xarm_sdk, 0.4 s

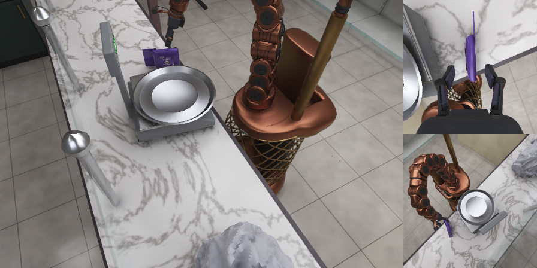R 368 -353 1109, 34 -6 -94, -40 -91 -8, 64. Camera 732 736 1891, -26 -53 -80, -89 45 0
arm.set_servo_cartesian([367.5, -353.0, 1109.2, -175.0, -19.8, -25.1])
arm.set_gripper_position(565)

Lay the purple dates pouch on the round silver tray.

arm.set_servo_cartesian([369.8, -350.3, 1107.7, -180.2, -20.0, -22.6])
